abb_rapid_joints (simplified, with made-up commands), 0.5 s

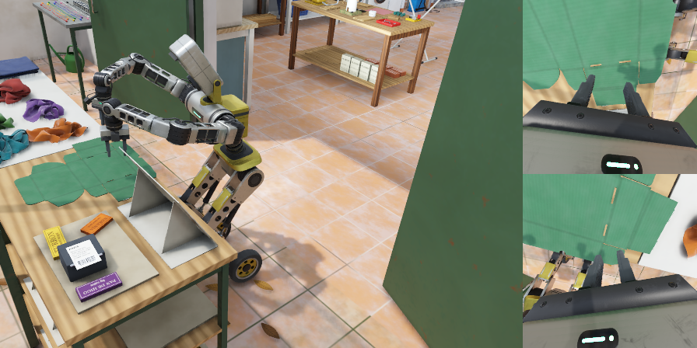R joints 125 39 -112 89 -64 89 10, 480 -197 139, 5 4 -100, 57 -82 0, 26. L joints 108 16 -92 69 -76 99 -51, 515 66 128, 3 0 -100, -96 26 -3, 52. Torso joints 259. Base. Camera 919 1727 1114, -47 -69 -55, -84 54 6
T_ROB_R: MoveAbsJ [125.3,38.9,-112.1,88.6,-63.8,88.7,10.2], v10, fine, tool0;
T_ROB_R: g_MoveTo 25.8;
T_ROB_L: MoveAbsJ [108.3,15.8,-91.5,69.0,-76.3,98.5,-51.2], v10, fine, tool0;
T_ROB_L: g_MoveTo 52.1;
Set_torso [258.9];
Set_base [0.0,0.0,0.0];

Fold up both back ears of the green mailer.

T_ROB_R: MoveAbsJ [115.1,19.4,-114.0,47.3,-63.5,90.8,13.8], v400, fine, tool0;
T_ROB_R: g_MoveTo 0.0;
T_ROB_L: MoveAbsJ [109.2,15.2,-94.5,61.4,-76.3,97.2,-12.4], v80, fine, tool0;
T_ROB_L: g_MoveTo 29.1;
Set_torso [258.0];
